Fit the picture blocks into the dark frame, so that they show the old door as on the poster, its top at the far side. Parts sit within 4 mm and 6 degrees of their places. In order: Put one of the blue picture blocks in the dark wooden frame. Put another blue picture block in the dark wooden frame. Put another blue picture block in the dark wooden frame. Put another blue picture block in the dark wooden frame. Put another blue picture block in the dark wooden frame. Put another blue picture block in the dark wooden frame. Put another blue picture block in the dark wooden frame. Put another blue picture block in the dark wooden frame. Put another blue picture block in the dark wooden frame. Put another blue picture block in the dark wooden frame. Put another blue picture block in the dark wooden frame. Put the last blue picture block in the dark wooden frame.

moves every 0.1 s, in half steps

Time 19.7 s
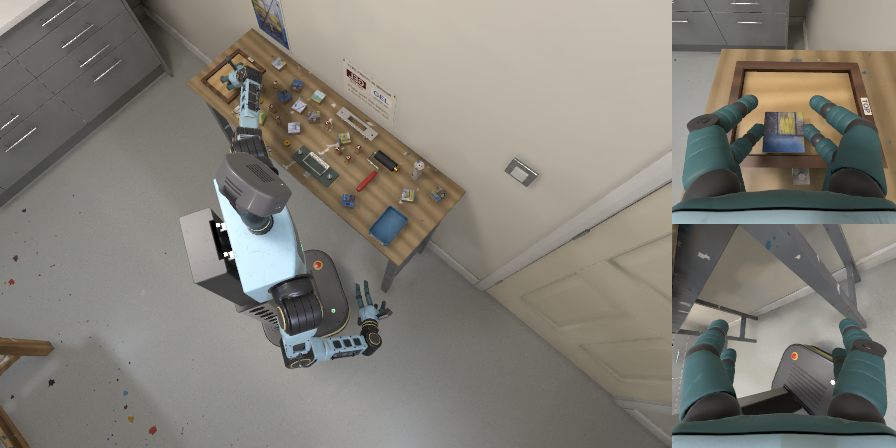C571 R512907317506554584555569452112t519434631i519566631m481566631r481434631e452827263 L369860541443563553568500574053t519534631i519465631m481470631r481530631e406814436

L500522498
L500520498
L501514496
hold
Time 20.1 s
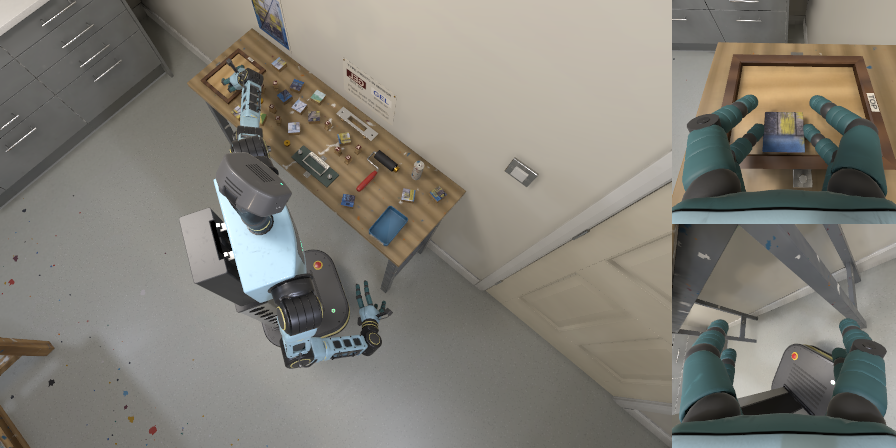C571 R512907317506554584555569452112t519434631i519566631m481566631r481434631e452827263 L369863541443563553568500573053t519534631i519465631m481470631r481530631e406813436

L503504494
hold
hold
hold
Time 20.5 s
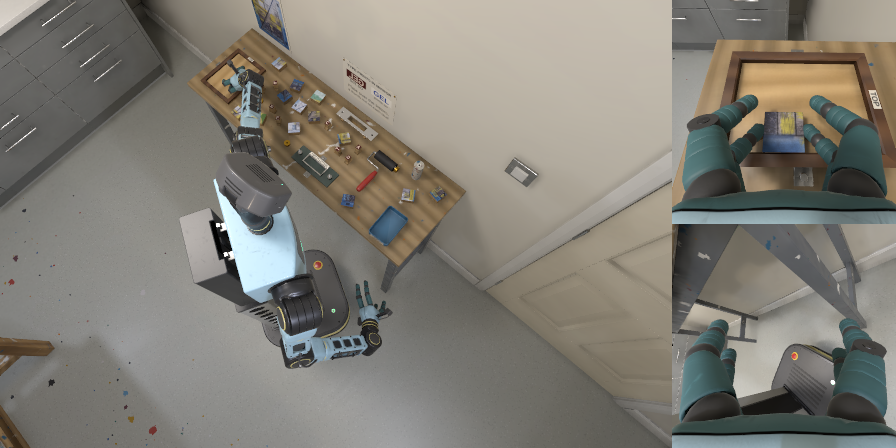C571 R512907317506554584555569452112t519434631i519566631m481566631r481434631e452827263 L369864540443563553568500573053t519534631i519465631m481470631r481530631e407814436

hold
hold
hold
hold
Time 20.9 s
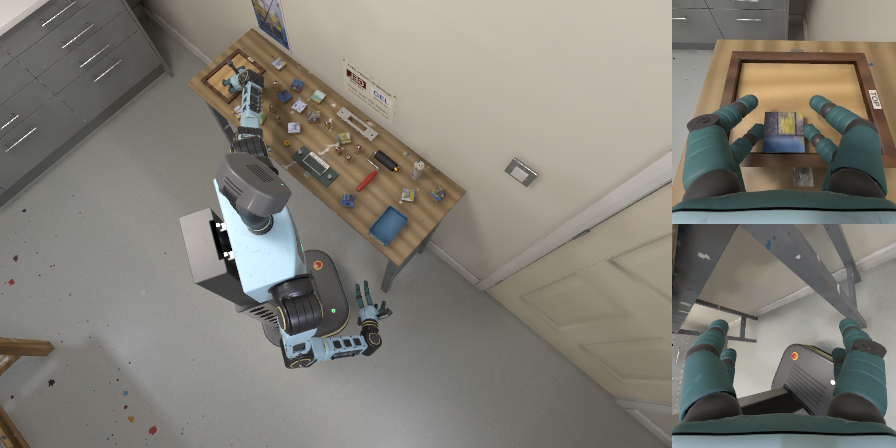C571 R512907317506554584555569452112t519434631i519566631m481566631r481434631e452827263 L369864540443563553568500573053t519534631i519465631m481470631r481530631e407814436

hold
L500496498500500502500m500507499r500493499
L500494498m500499500r500499500
Lt500502500i500498500m500498500r500502500
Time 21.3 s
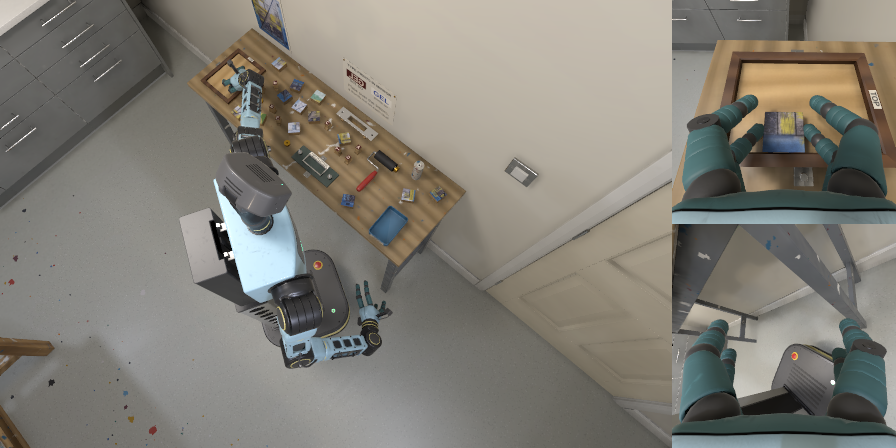C571 R512907317506554584555569452112t519434631i519566631m481566631r481434631e452827263 L369864540443563553568500573053t519534631i519465631m481470632r481530632e407814436

L500492498t500503500i500497500m500497500r500503500
L500486498t500502500i500498500r500503500
L500476498
L503452496500502500500m500496500r500505500
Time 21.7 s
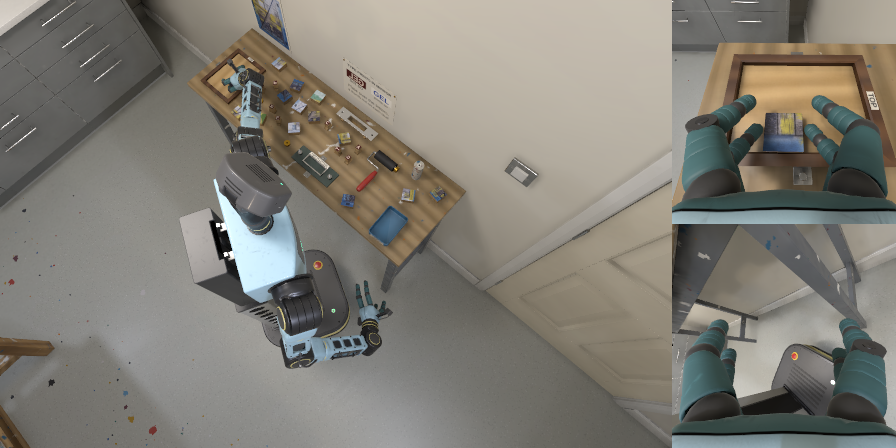C571 R512907317506554584555569452112t519434631i519566631m481566631r481434631e452827263 L369862540443563553568500574057t519536631i519463631m481467632r481533632e407814436

L507428495500506500500
L520422490498520498500
L536430484498534498500e470522454
L548452483498546498500e463522446
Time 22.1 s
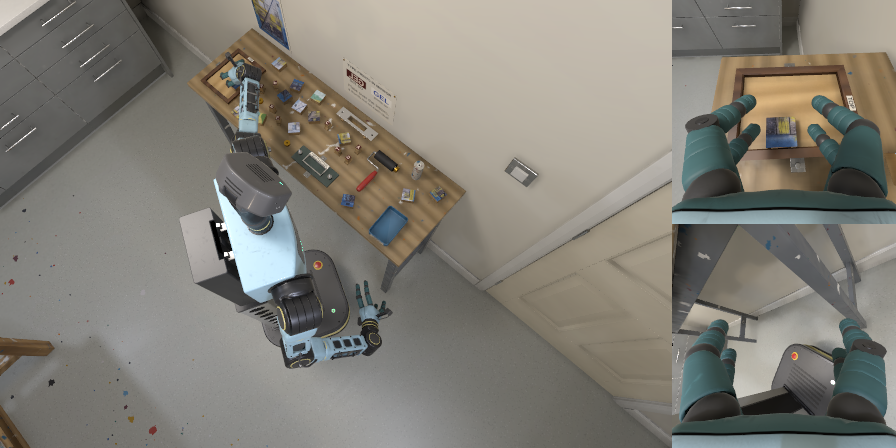C571 R512907317506554584555569452112t519434631i519566631m481566631r481434631e452827263 L372852539448563557574500568057t519536631i519463631m481464632r481537632e404816431

L552470482498550500500
L557486480498552500500
L557494480498554500500
L557498480496554497500
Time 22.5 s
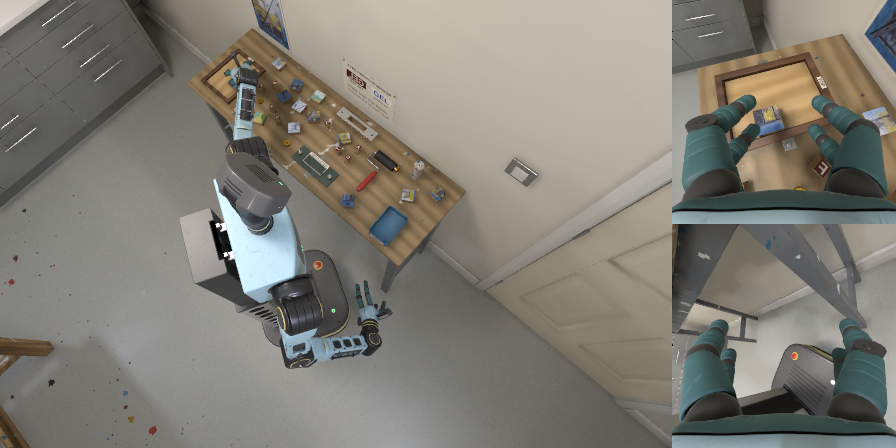C571 R512907317506554584555569452112t519434631i519566631m481566631r481434631e452827263 L381848537465564568589501546057t519536631i519463631m481464632r481537632e399819423

L557498480496554497500
L557498480496554497500e453492467
L557500480498554498500e451486470
L559500481498554500500
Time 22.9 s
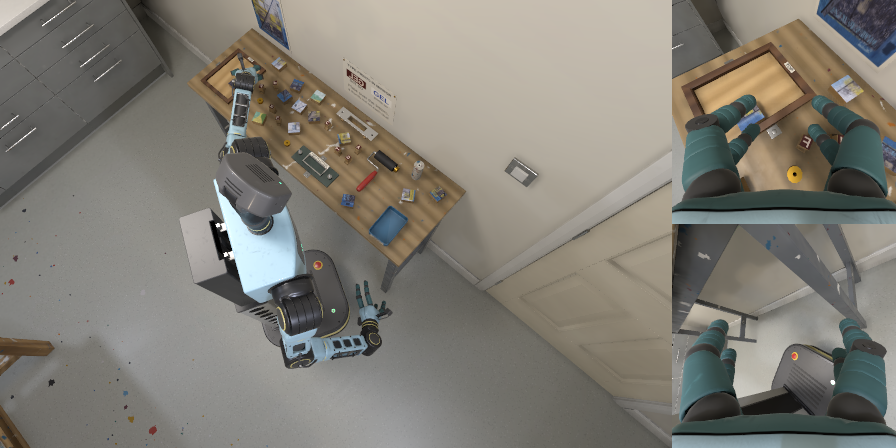C571 R512907317506554584555569452112t519434631i519566631m481566631r481434631e452827263 L390848534486566574598501518057t519536631i519463631m481464632r481537632e392819418

L559500481498554500500
L559500479496554499500
L557500478496554499500
L559500479496554499500
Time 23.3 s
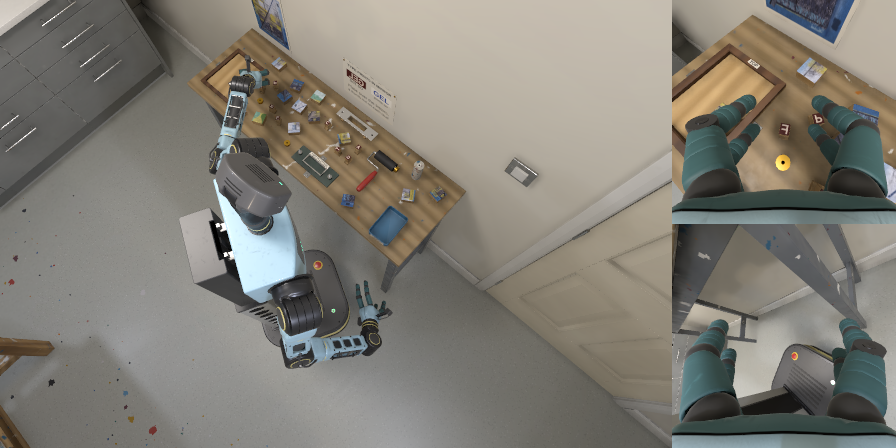C571 R512907317506554584555569452112t519434631i519566631m481566631r481434631e452827263 L400848531507567574599501490057t519536631i519463631m481464632r481537632e386815415

L559500481496554499500
L559500481496554499500
L557500480496554499500
L557500480498554500500
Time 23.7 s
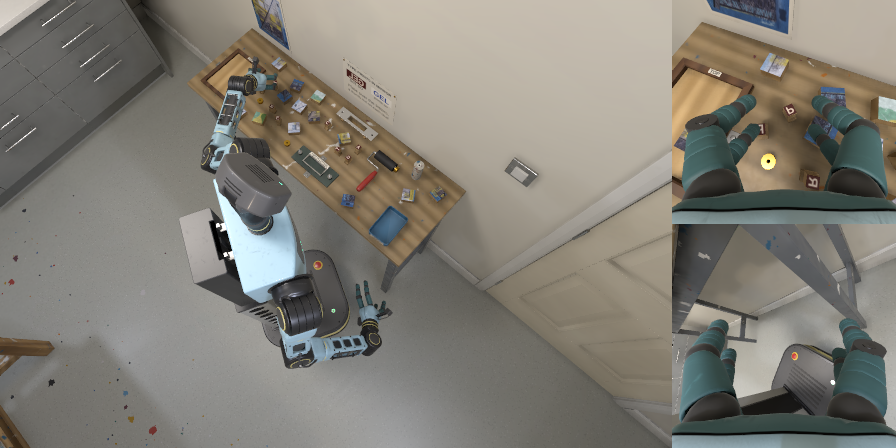C571 R512907317506554584555569452112t519434631i519566631m481566631r481434631e452827263 L410848528527569567592501462057t519536631i519463631m481464632r481537632e381811416

L559500481498554502500
L559500481498554502500
L557504480498552502500
L553512480498548502500
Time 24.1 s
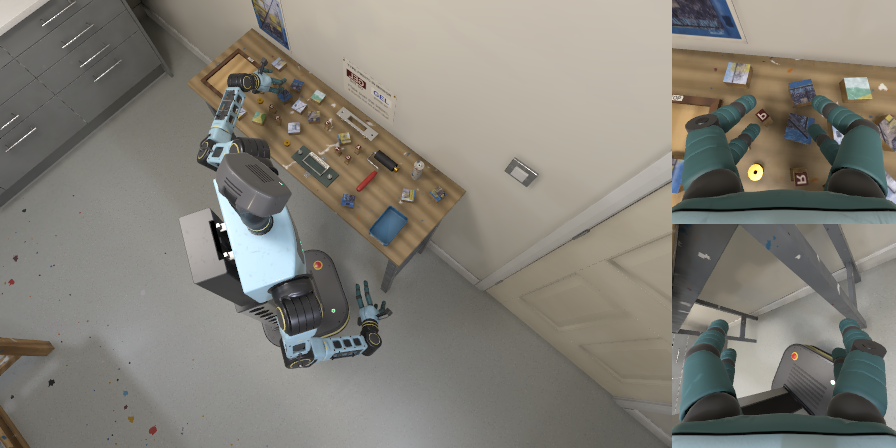C571 R512907317506554584555569452112t519434631i519566631m481566631r481434631e452827263 L419849525545570556577501437057t519536631i519463631m481464632r481537632e379808420

L546520482498542500500
L531518488498530500500
L518510493
hold
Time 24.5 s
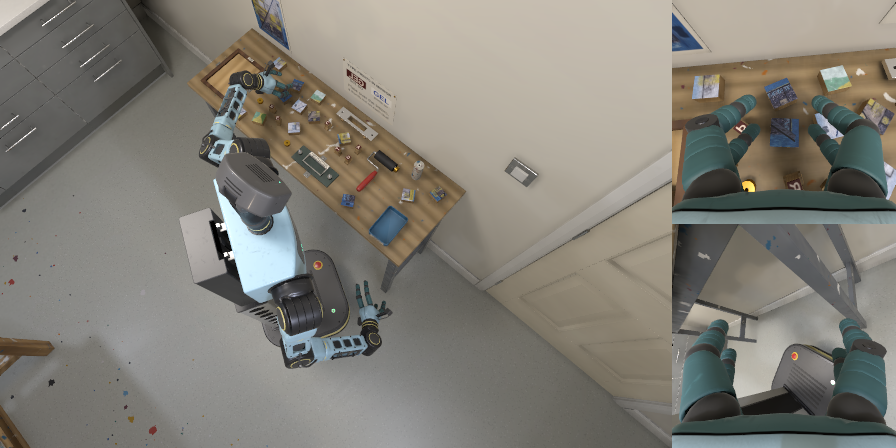C571 R512907317506554584555569452112t519434631i519566631m481566631r481434631e452827263 L425851523554570546564501423057t519536631i519463631m481464632r481537632e381808423

hold
hold
hold
hold
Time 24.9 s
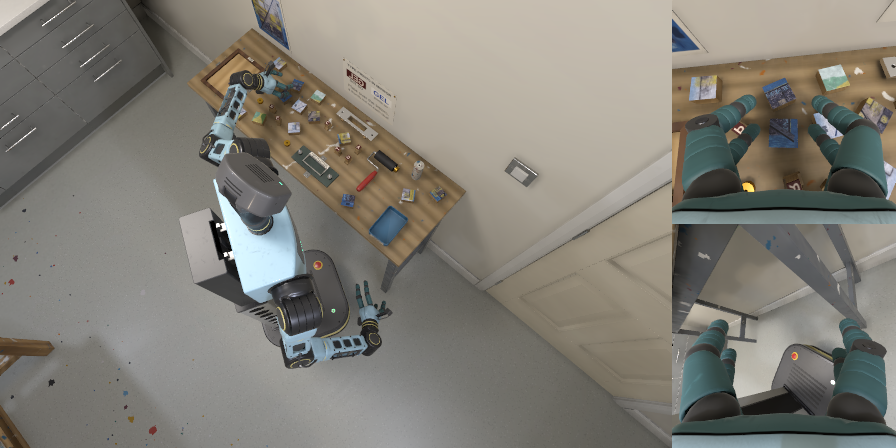C571 R512907317506554584555569452112t519434631i519566631m481566631r481434631e452827263 L426852523555570545564500423057t519536631i519463631m481464632r481537632e381808423

L502522498
L502546500
L502566500500500502500
L502570500
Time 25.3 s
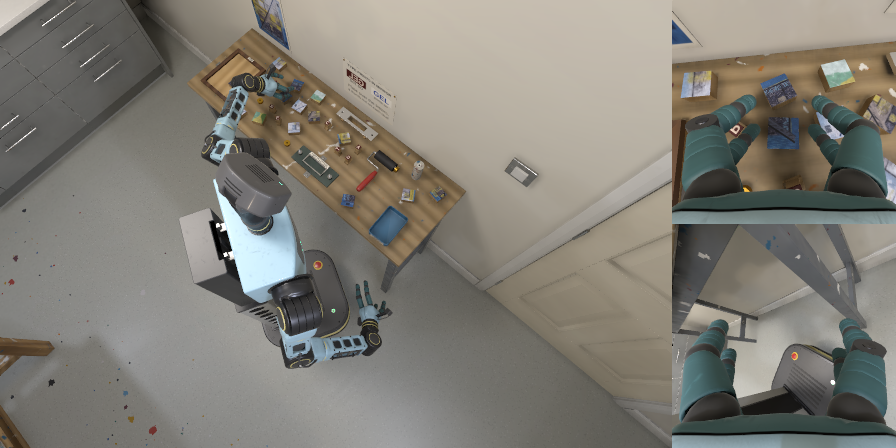C571 R512907317506554584555569452112t519434631i519566631m481566631r481434631e452827263 L426857523555570545564500423057t519536631i519463631m481464632r481537632e383809423

L502558498
L500542498
hold
L500510498
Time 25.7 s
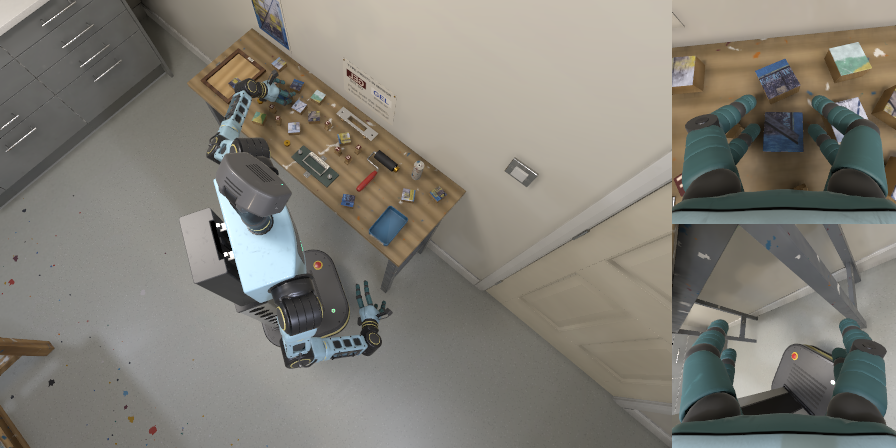C571 R512907317506554584555569452112t519434631i519566631m481566631r481434631e452827263 L426865523554571545563501423057t519536631i519463631m481464632r481537632e386811424

L500502498
hold
hold
Lm500508500r500491500
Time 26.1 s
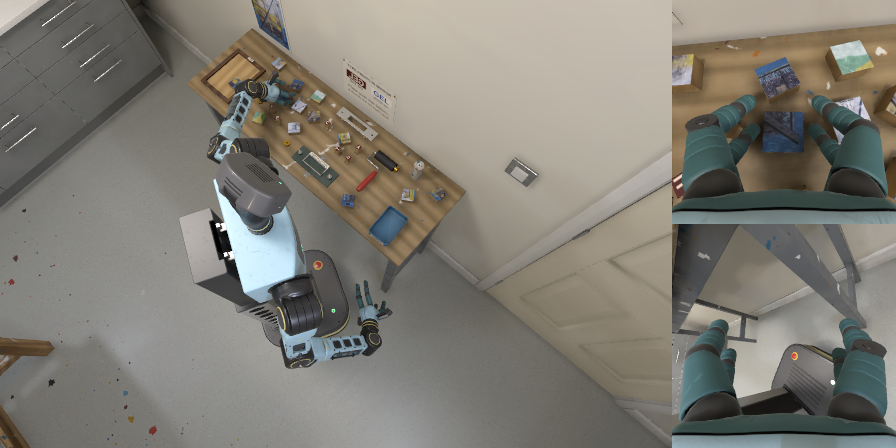C571 R512907317506554584555569452112t519434631i519566631m481566631r481434631e452827263 L426866523554571545564501423057t519536631i519463631m481464632r481537632e386811424

Lm500509501r500491501
Lm500515498r500485498
Lm500515497r500485497
Lm500515497r500485497
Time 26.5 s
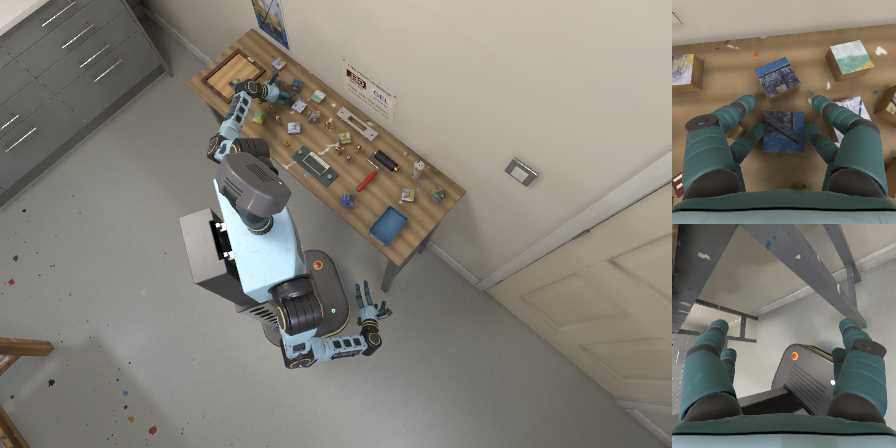C571 R512907317506554584555569452112t519434631i519566631m481566631r481434631e452827263 L426866523554571545564501423057t519536631i519463631m481470632r481530632e386811424

Lm500515497
hold
hold
hold
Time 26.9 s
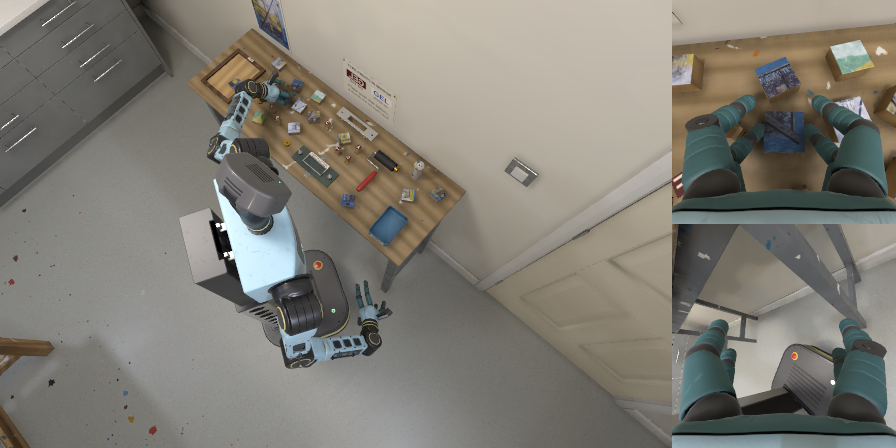C571 R512907317506554584555569452112t519434631i519566631m481566631r481434631e452827263 L426866523554571545564501423057t519536631i519463631m481471632r481530632e386811424

L500470498e484488499
L501442494
L509414483500506500500
L516404468500512498500
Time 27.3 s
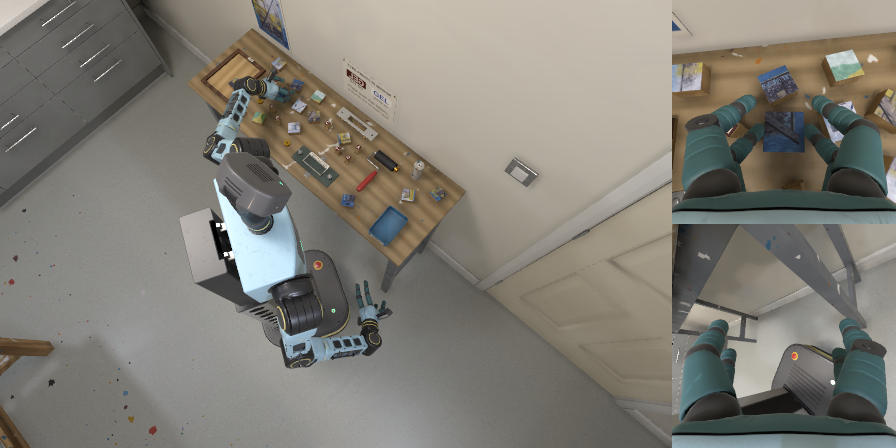C571 R512907317506554584555569452112t519434631i519566631m481566631r481434631e452827263 L426859523554571545563501423057t519536631i519463631m481471632r481530632e383809423

L532410441498522498500
L546426417498532500500
L559450393500542500500
L568472379500548500500
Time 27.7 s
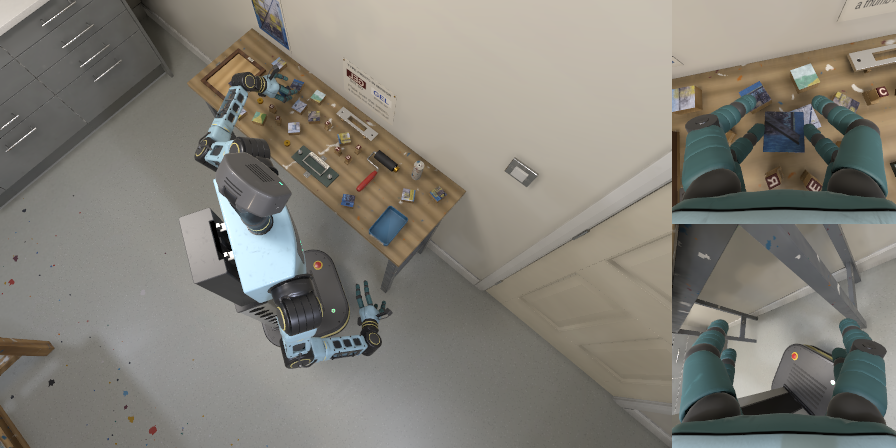C571 R512907317506554584555569452112t519434631i519566631m481566631r481434631e452827263 L432847512560571537552501415057t519536631i519463631m481471632r481530632e378807419

L572488369500550498500e478500457
L575496366498552498500
L577498366498552498500
L577498366498554500500
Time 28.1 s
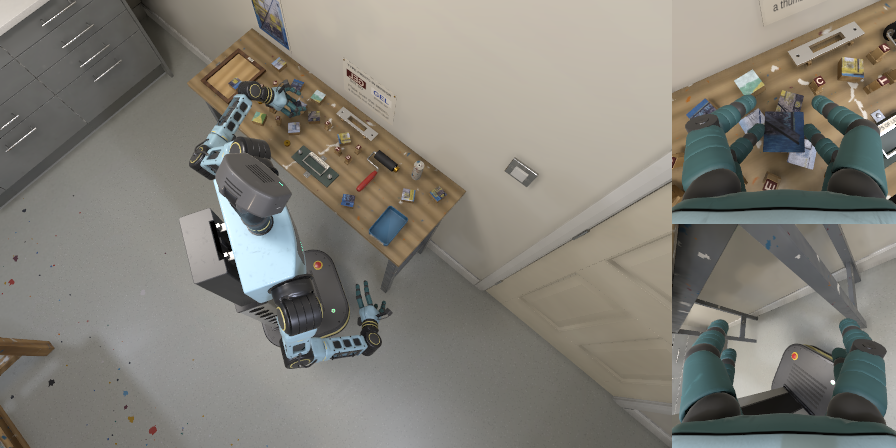C571 R512907317506554584555569452112t519434631i519566631m481566631r481434631e452827263 L444845492567571520528501404057t519536631i519463631m481471632r481530632e374807412

L577500366498554500500
L577500364498554500500
L577500364498554498500
L577498364498554498500
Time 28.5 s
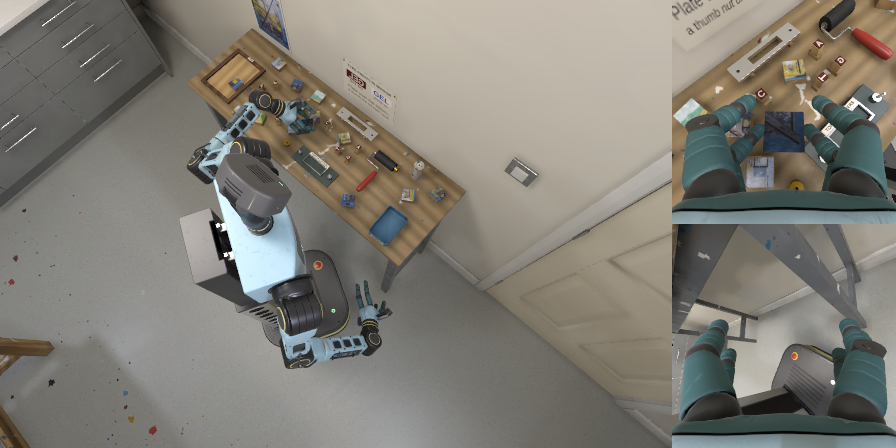C571 R512907317506554584555569452112t519434631i519566631m481566631r481434631e452827263 L456846471570572501500501400057t519536631i519463631m481471632r481530632e373807408

L577498364498554498500
L579498366498552500500
L581500367498552500500
L582498369498552500500e519504540
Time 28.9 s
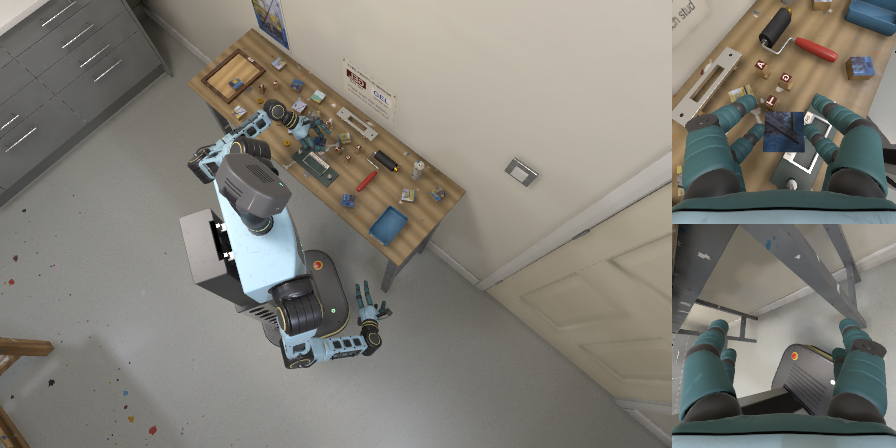C571 R512907317506554584555569452112t519434631i519566631m481566631r481434631e452827263 L468845450567571481473500404057t519536631i519463631m481471632r481530632e374807410

L581500367498554498500
L576502368498554498500
L570508371498550498500
L558518379498546500500
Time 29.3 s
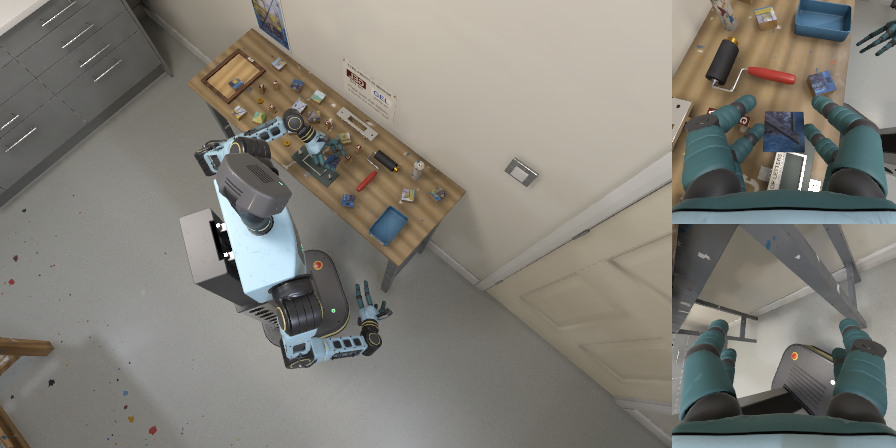C571 R512907317506554584555569452112t519434631i519566631m481566631r481434631e452827263 L480846429560571463448500415057t519536631i519463631m481471632r481530632e378809417

L544536400498538500500
L528552426500528500500
L515546456500518500500
hold
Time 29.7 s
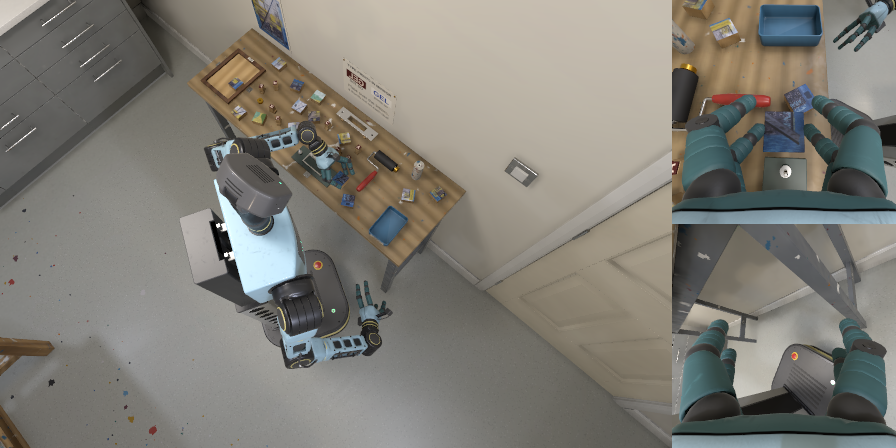C571 R512907317506554584555569452112t519434631i519566631m481566631r481434631e452827263 L486852416553571453434500425057t519536631i519463631m481471632r481530632e384812421

hold
hold
hold
L500500498
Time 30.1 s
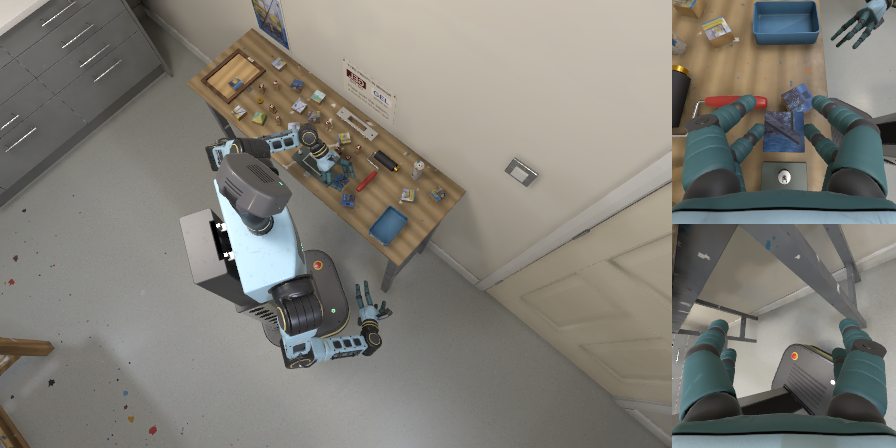C571 R512907317506554584555569452112t519434631i519566631m481566631r481434631e452827263 L486854415552571452432500426057t519536631i519463631m481471632r481530632e384812421

B499501500
B497505500
B495510500
B492516500
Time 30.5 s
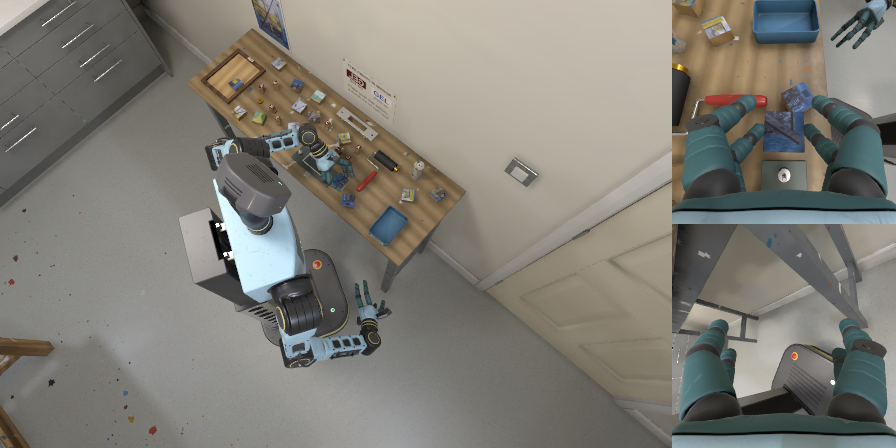C571 R511907318506554584555569453112t519434631i519566631m481566631r481434631e451827265 L485854416552571452432500426057t519536631i519463631m481471632r481530632e383812422

B488522499
B485528499
B483533499
B480537500
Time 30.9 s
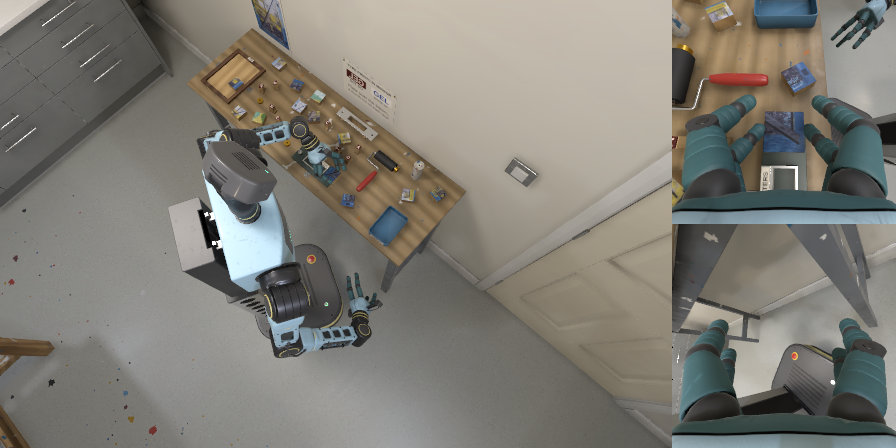C571 R501907326506554584555569452112t519434631i519566631m481566631r481434631e442827273 L476854424552571452432500426057t519536631i519463631m481471632r481530632e374812430

B477542499
B475546499
B473551499
B471554499
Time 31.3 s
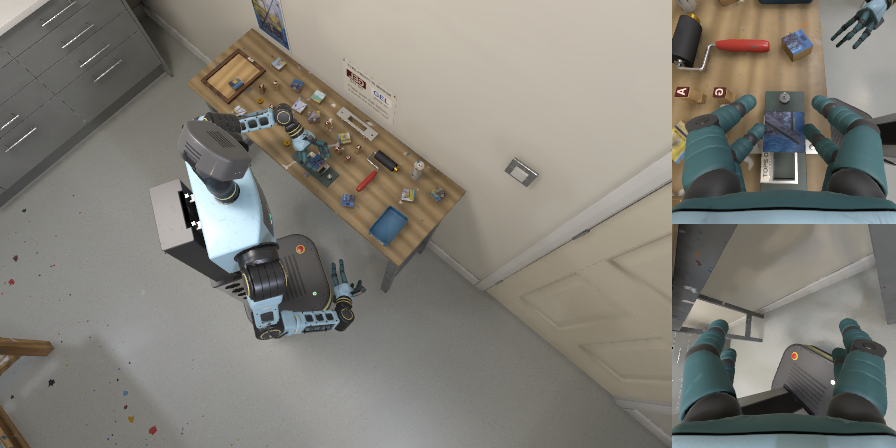C571 R486907340506554584555569452112t519434631i519566631m481566631r481434631e426827287 L461854438551571452432500427057t519536631i519463631m481471632r481530632e359812445

B469558499
B468561499
B466564499
B465566498
